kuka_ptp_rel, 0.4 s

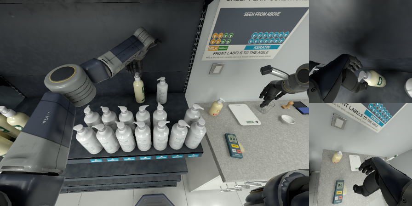R joints 82 76 -59 93 52 -91 34, 462 -524 220, 0 0 -100, 79 -61 0, 49, tips 15 15 124, 21 79 125, 4 79 125, -12 78 121, -28 80 109. L joints -4 98 -88 32 58 -85 70, 711 65 231, 0 0 -100, -82 -57 0, 49, tips 15 -15 124, 21 -79 125, 4 -79 125, -13 -79 122, -28 -80 109. Torso joints 833. Base. Camera 115 -7 595, 69 -3 -72, -5 -100 0

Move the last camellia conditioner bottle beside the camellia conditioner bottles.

R: GRIP(48.7)
L: PTP_REL {A1 0.71, A2 -2.84, A3 -0.22, A4 1.84, A5 -1.52, A6 1.54, A7 2.25}
L: GRIP(26.6)
L: SET_thumb({thumb_x 0.0, thumb_y -12.2, thumb_z 0.0})
L: SET_index({index_x 0.0, index_y 11.8, index_z 0.0})
L: SET_middle({middle_x 0.0, middle_y 11.9, middle_z 0.0})
L: SET_ring({ring_x 0.0, ring_y 12.3, ring_z 0.0})
L: SET_little({little_x 0.0, little_y 11.4, little_z 0.0})
